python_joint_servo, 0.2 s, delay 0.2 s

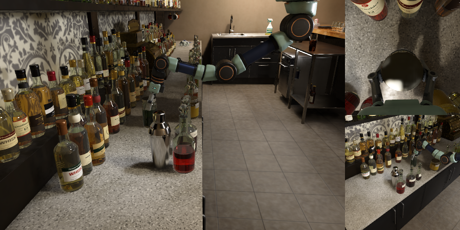R joints -1 51 54 0 -87 1, 673 16 111, 31 0 -95, 1 -100 0, 73. Torso joints 225. Base. Camera 404 1287 560, 11 -93 -36, -99 -11 -2
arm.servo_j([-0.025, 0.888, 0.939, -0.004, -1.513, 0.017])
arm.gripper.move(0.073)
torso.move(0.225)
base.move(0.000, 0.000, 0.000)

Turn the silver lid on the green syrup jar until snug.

arm.servo_j([-0.025, 0.887, 0.956, -0.004, -1.527, 0.016])
arm.gripper.move(0.063)
